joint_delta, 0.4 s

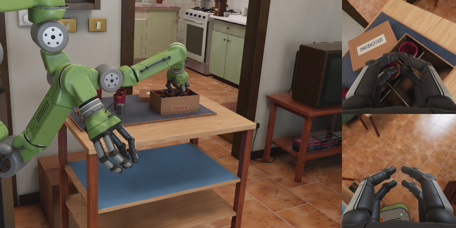R joints -3 -15 49 113 47 -141 154, 512 -208 143, 62 -11 -78, -20 -98 -2, 10, tips 18 -13 147, 18 13 146, -18 13 146, -18 -13 146. L joints 41 15 61 37 4 -108 154, 449 686 93, -7 61 -79, 97 -16 -21, 0, tips 18 6 146, 18 -7 146, -18 -8 146, -18 7 146. Torso joints 612. Base. Camera 824 -1128 618, -20 92 -33, 97 23 6

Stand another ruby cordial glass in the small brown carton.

R500500500500500500500501t500500499i500500500m500500501r500500501 L500499500500500501500510t500506500i500494500m500495501r500507501 B500500500
